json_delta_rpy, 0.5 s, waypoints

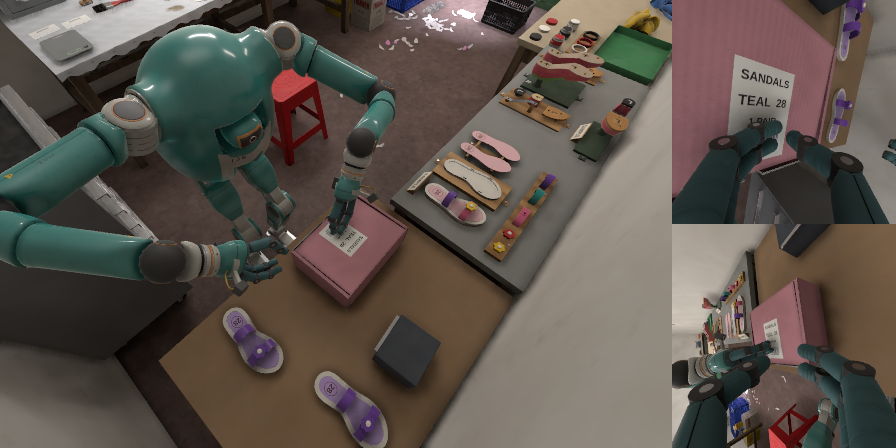R 518 -200 986, 30 71 -63, -5 -65 -76, 29, tips 0 -24 145, 12 23 147, -12 23 146. L 526 -16 898, 21 -60 -78, 13 -77 63, 6, tips 0 11 145, 12 -10 147, -12 -14 148. Base. Camera 803 -327 1627, -34 38 -86, 73 68 1

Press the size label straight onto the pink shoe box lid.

{"right": {"position": {"x": 0.1, "y": 0.3, "z": -1.0}, "rotation": {"roll": -0.1, "pitch": 0.1, "yaw": -0.1}, "thumb": {"thumb_x": 0.0, "thumb_y": 0.2, "thumb_z": 0.0}, "index": {"index_x": 0.0, "index_y": 0.0, "index_z": -0.1}, "middle": {"middle_x": 0.0, "middle_y": -0.6, "middle_z": -0.1}}, "left": {"position": {"x": -13.8, "y": -0.7, "z": -20.7}, "rotation": {"roll": 0.4, "pitch": 0.1, "yaw": 0.1}, "grip": 0.04, "thumb": {"thumb_x": 0.0, "thumb_y": 0.2, "thumb_z": 0.1}, "index": {"index_x": 0.0, "index_y": -0.3, "index_z": 0.5}, "middle": {"middle_x": 0.0, "middle_y": 3.4, "middle_z": -1.8}}, "base": {"forward": 0.0, "left": 0.1, "turn_left": 0.0}}
